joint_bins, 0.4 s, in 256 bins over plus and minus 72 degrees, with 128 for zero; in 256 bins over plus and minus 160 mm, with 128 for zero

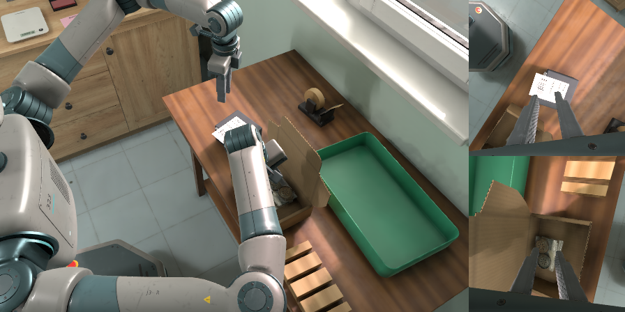R joints 94 25 -86 106 73 -88 -20, 660 -55 152, 39 5 -92, -90 -17 -39, 30. L joints 115 39 -100 97 108 -97 20, 604 236 247, -2 5 -100, 59 81 3, 30. Torso joints 579. Camera 384 -560 1035, 18 57 -80, 95 -30 0

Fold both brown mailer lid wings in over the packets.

136 124 130 94 148 113 97 60 122 109 130 102 124 125 86 59 128
